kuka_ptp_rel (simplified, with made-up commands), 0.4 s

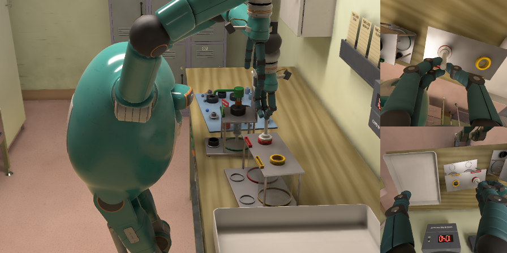R joints 4 139 33 86 139 -107 -67, 342 -352 450, 0 0 -100, 0 100 0, 126, tips 0 -75 146, 12 74 147, -12 74 147. L joints 138 12 -101 65 -48 81 -1, 415 -148 243, 3 7 -100, 31 -95 -5, 0, tips 0 10 145, 12 -10 148, -12 -4 145. Torso joints 471. Base. Camera 128 -1537 868, 3 90 -43, 100 -4 0

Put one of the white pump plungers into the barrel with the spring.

R: PTP_REL {A1 -0.04, A2 0.02, A3 0.00, A4 -0.08, A5 0.00, A6 0.00, A7 -0.06}
L: PTP_REL {A1 -0.60, A2 -0.25, A3 -0.32, A4 0.58, A5 -0.46, A6 -0.97, A7 0.40}
L: GRIP(0.4)
